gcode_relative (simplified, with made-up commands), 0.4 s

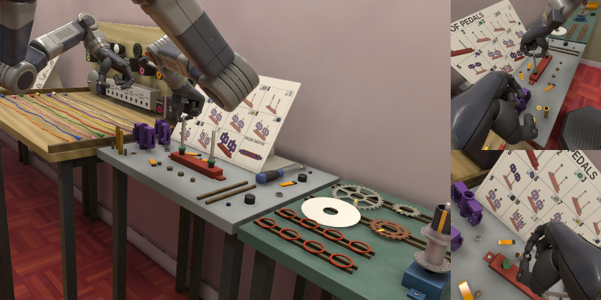R 465 54 121, 0 1 -100, 99 11 0, 6, tips 17 32 107, 19 61 108, 7 44 63, -10 43 56, -22 42 51. L 364 266 188, -31 -35 -88, -74 67 0, 18, tips 17 -24 106, 17 -70 108, 6 -43 75, -10 -40 66, -21 -39 60. Base. Camera -260 -757 390, 72 63 -30, 68 -73 9

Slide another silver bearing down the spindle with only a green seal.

T1 G91 G1 X-0.4 Y1.0 Z-30.2 A10.9 B1.3 C0.1 S0.0
T2 G91 G1 X0.0 Y0.0 Z0.0 A0.0 B0.0 C0.0 S17.8
